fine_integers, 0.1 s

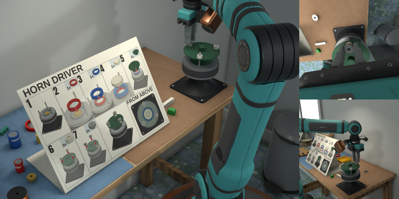R 425 -179 180, 0 0 -100, 27 -96 0, 24. Base. Camera -501 712 818, 65 -50 -58, -61 -79 0
42481,-17889,18035,31083,4297,9,2361,0,0,0

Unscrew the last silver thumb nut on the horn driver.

42476,-17838,18037,27939,14310,15,1259,17,22,1
